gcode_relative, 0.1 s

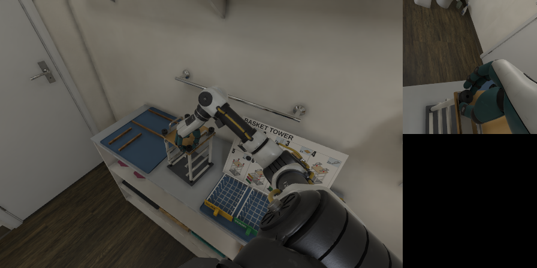R 447 -364 255, 0 0 -100, 44 90 0, 23, tips 15 29 124, 24 69 125, 7 64 126, -10 40 66, -21 39 59. Base. Head -43 43. Camera 53 -63 786, 53 -50 -68, -68 -73 0

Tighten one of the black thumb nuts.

G91 G1 X0.0 Y0.0 Z0.0 A0.0 B0.0 C0.0 S7.7
M100 (thumb) 0.2 3.3 -0.8
M100 (index) -0.5 -2.0 0.0
M100 (middle) -0.5 -1.2 0.0
M100 (ring) 0.3 -0.2 -1.6
M100 (little) -0.1 0.0 -1.0
